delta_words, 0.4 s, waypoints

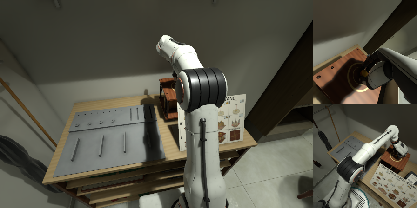R 158 487 746, -1 100 1, 90 0 43, 20, tips 21 46 176, 35 87 179, 8 89 177, -14 61 80, -31 60 72. Base. Camera 1568, 0 67 74, 100 0 0

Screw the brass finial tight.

R up 1 away 1 cw 31 tipright 1 close 15t503511497i498492497m500495498r500500500l501500500 B500500500
